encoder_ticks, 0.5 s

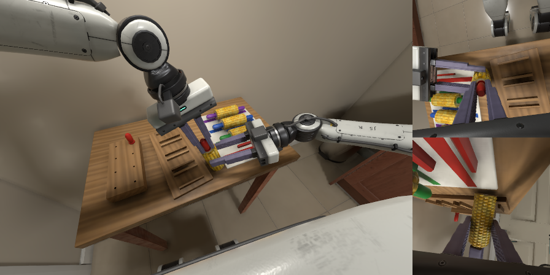R joints 59 78 -81 123 -32 33 94, 372 -106 67, 15 93 -35, -99 16 0, 42. L joints 122 11 -111 100 129 -55 80, 376 -83 117, -5 -34 -94, -11 94 -33, 18. Torso joints 275. Base. Head -16 49. Camera 144 -20 422, 64 -18 -75, -27 -96 0
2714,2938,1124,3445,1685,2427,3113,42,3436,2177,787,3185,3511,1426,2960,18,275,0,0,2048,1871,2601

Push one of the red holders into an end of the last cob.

2717,2936,1125,3448,1683,2426,3117,40,3437,2183,790,3190,3509,1423,2962,0,274,0,0,2048,1872,2601
